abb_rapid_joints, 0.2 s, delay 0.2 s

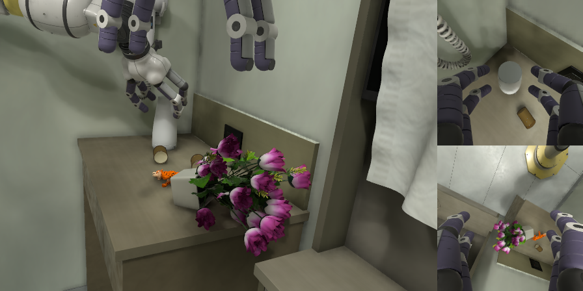R joints 146 49 -112 93 -54 109 125, 588 -437 380, 0 0 -100, -14 99 0, 202, tips 29 -117 235, 29 116 235, -29 116 235, -29 -116 235. L joints 116 9 -113 69 -101 73 -9, 1008 112 168, 62 21 -76, 33 -94 0, 104, tips 29 65 234, 29 -65 235, -29 -65 235, -29 65 235. Torso joints 404. Camera 273 -794 384, 73 62 -29, 67 -74 9
T_ROB_R: MoveAbsJ [145.7,49.0,-111.8,93.2,-54.3,108.7,125.2], vmax, fine, tool0;
T_ROB_R: g_MoveTo 201.7;
T_ROB_R: Set_thumb [29.5,-116.6,234.6];
T_ROB_R: Set_index [29.5,116.4,234.7];
T_ROB_R: Set_middle [-29.5,116.4,234.7];
T_ROB_R: Set_ring [-29.5,-116.4,234.7];
T_ROB_L: MoveAbsJ [116.5,8.5,-112.9,68.7,-100.6,73.1,-8.8], vmax, fine, tool0;
T_ROB_L: g_MoveTo 104.2;
T_ROB_L: Set_thumb [29.2,65.0,234.0];
T_ROB_L: Set_index [29.5,-64.8,234.6];
T_ROB_L: Set_middle [-29.5,-65.1,234.6];
T_ROB_L: Set_ring [-29.5,64.8,234.6];
Set_torso [404.0];

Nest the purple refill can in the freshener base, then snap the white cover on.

T_ROB_R: MoveAbsJ [145.7,49.0,-111.8,93.3,-54.4,108.6,125.3], vmax, fine, tool0;
T_ROB_R: Set_thumb [29.5,-116.6,234.7];
T_ROB_R: Set_index [29.5,116.3,234.7];
T_ROB_R: Set_middle [-29.5,116.3,234.7];
T_ROB_R: Set_ring [-29.5,-116.3,234.7];
T_ROB_L: MoveAbsJ [120.7,8.3,-110.3,71.4,-97.9,77.8,-8.2], vmax, fine, tool0;
T_ROB_L: g_MoveTo 105.1;
T_ROB_L: Set_thumb [29.1,65.3,234.0];
T_ROB_L: Set_index [29.5,-65.3,234.7];
T_ROB_L: Set_middle [-29.5,-64.9,234.6];
T_ROB_L: Set_ring [-29.5,65.1,234.7];
